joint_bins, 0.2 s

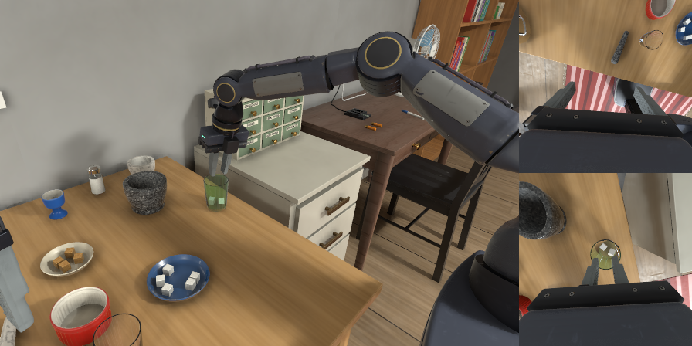R joints 3 66 16 43 -40 64 38, 725 -201 120, 21 0 -98, -37 -92 -8, 24. L joints 11 15 -7 80 -17 79 -15, 461 399 320, 0 0 -100, 0 -100 0, 110. Torso joints 507. Base. Camera 232 383 529, 47 -74 -48, -83 -55 4

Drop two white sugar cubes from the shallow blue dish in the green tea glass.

128 102 128 159 130 125 137 149 128 128 128 128 128 128 128 255 128 128 128 128
